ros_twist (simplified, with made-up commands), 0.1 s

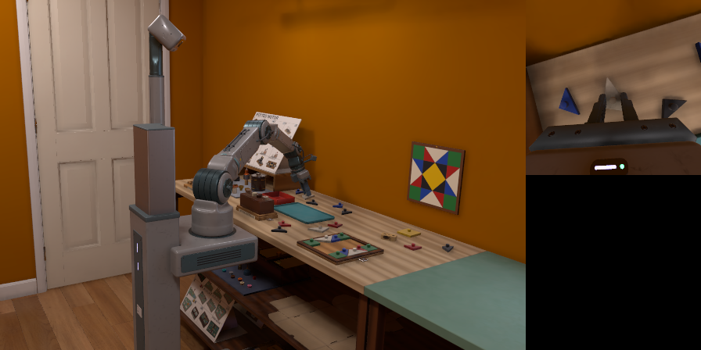R 730 341 27, 38 -8 -92, -19 -98 0, 26. Base. Camera -696 -1499 604, 53 82 -21, 85 -53 2

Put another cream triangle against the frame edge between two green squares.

twist: {linear: {x: 0.000, y: 0.000, z: 0.000}, angular: {x: 0.00, y: 0.00, z: 0.00}}
gripper: {position: 0.000}
cmd_vel: {linear: {x: 0.000, y: 0.000}, angular: {z: 0.00}}
